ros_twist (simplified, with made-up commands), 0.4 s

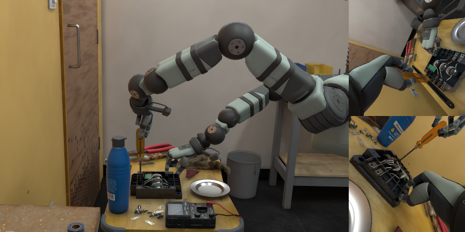R 524 265 31, 22 22 -95, 64 70 31, 7, tips 13 25 104, 13 51 106, 6 38 53, -9 36 46. L 543 386 194, 17 5 -98, -51 86 -4, 16, tips 11 -24 104, 20 -51 105, 6 -56 105, -9 -36 47. Camera -260 1230 566, 61 -75 -26, -77 -63 3

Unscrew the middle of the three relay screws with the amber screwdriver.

right_twist: {linear: {x: 0.000, y: 0.000, z: 0.000}, angular: {x: 0.00, y: 0.00, z: 0.00}}
right_gripper: {position: 0.000}
right_thumb: {thumb_x: 0.000, thumb_y: 0.000, thumb_z: 0.000}
right_index: {index_x: 0.000, index_y: 0.000, index_z: 0.000}
right_middle: {middle_x: 0.000, middle_y: 0.000, middle_z: 0.000}
right_ring: {ring_x: 0.000, ring_y: 0.000, ring_z: 0.000}
left_twist: {linear: {x: 0.005, y: -0.007, z: -0.001}, angular: {x: 0.02, y: 0.02, z: 1.46}}
left_gripper: {position: 0.001}
left_thumb: {thumb_x: 0.004, thumb_y: 0.000, thumb_z: 0.000}
left_index: {index_x: 0.000, index_y: 0.000, index_z: 0.000}
left_middle: {middle_x: 0.000, middle_y: 0.000, middle_z: 0.000}
left_ring: {ring_x: 0.000, ring_y: 0.000, ring_z: 0.000}
